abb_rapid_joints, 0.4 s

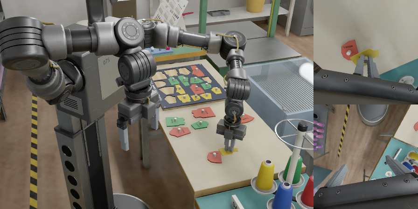R joints 147 37 -124 115 -76 41 167, 439 -296 434, 0 0 -100, 13 99 0, 110. L joints 85 28 -108 95 -70 -6 71, 520 216 65, 0 0 -100, 100 8 0, 11. Torso joints 782. Base. Camera 910 -931 1033, -46 71 -54, 84 54 -1
T_ROB_R: MoveAbsJ [147.2,37.0,-124.4,115.3,-75.8,41.2,167.2], vmax, fine, tool0;
T_ROB_R: g_MoveTo 110.0;
T_ROB_L: MoveAbsJ [85.4,28.0,-107.6,94.6,-70.4,-5.8,71.1], vmax, fine, tool0;
T_ROB_L: g_MoveTo 11.4;
Set_torso [781.6];
Set_base [0.0,0.0,0.0];

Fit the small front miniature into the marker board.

T_ROB_R: MoveAbsJ [147.3,37.0,-124.4,115.4,-75.7,41.1,167.4], vmax, fine, tool0;
T_ROB_L: MoveAbsJ [86.2,44.1,-110.2,109.4,-69.2,-10.1,54.9], vmax, fine, tool0;
T_ROB_L: g_MoveTo 0.4;
